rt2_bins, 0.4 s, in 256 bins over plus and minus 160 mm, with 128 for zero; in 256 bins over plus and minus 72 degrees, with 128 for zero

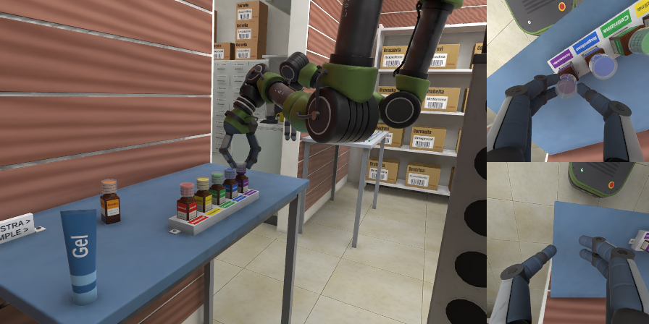R 477 -182 944, -3 6 -100, -42 90 7, 34, tips 0 -26 145, 12 25 147, -12 25 147. L 446 114 891, -3 -5 -100, 41 91 -6, 24, tips 0 21 145, 12 -20 147, -12 -21 146. Base. Camera -155 765 1091, 66 -72 -22, -73 -68 4

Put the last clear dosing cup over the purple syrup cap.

0 128 128 128 128 128 128 186 128 128 128 128 128 128 128 128 128 128 128 126 128 128 128 236 128 134 130 128 122 129 128 123 129 128 128 128
